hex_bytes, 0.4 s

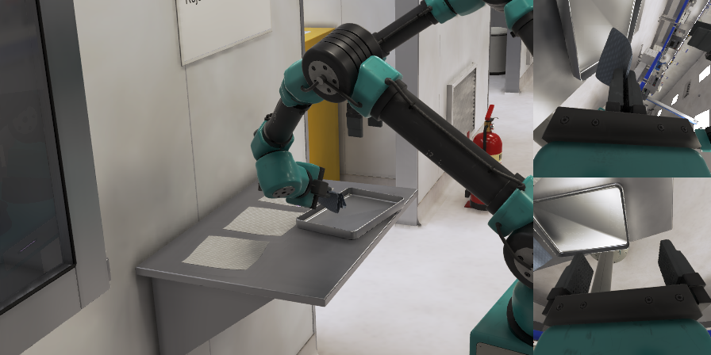R 220 573 2028, 0 100 0, 57 0 82, 94. L 91 652 1786, 51 47 72, 28 -88 38, 4. Camera 773, -2 32 95, 100 5 0

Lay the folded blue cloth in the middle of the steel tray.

800801800800800800000849A33C5B8057E1805FFF
